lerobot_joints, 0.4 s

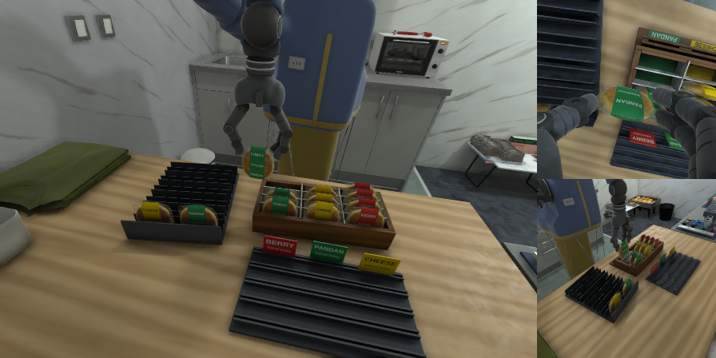R joints 122 24 -111 117 -70 22 73, 641 -27 208, 0 0 -100, -33 95 0, 69, tips 0 -47 177, 15 41 177, -15 48 178. Torso joints 604. Base. Camera 1167 160 503, -79 -23 -57, -31 95 5
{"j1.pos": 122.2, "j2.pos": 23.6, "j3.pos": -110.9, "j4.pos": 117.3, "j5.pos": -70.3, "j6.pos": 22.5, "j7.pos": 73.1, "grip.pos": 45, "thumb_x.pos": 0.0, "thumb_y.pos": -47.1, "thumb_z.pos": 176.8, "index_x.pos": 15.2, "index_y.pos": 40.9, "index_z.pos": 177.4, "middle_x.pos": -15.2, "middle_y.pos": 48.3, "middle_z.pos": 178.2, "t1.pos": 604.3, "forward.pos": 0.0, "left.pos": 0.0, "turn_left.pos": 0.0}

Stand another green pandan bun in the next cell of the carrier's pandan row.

{"j1.pos": 119.3, "j2.pos": 18.3, "j3.pos": -108.7, "j4.pos": 118.7, "j5.pos": -68.5, "j6.pos": 19.7, "j7.pos": 82.1, "grip.pos": 35, "thumb_x.pos": 0.0, "thumb_y.pos": -40.8, "thumb_z.pos": 175.8, "index_x.pos": 15.2, "index_y.pos": 39.8, "index_z.pos": 177.0, "middle_x.pos": -15.2, "middle_y.pos": 39.4, "middle_z.pos": 177.1, "t1.pos": 603.2, "forward.pos": 0.0, "left.pos": 0.0, "turn_left.pos": 0.0}
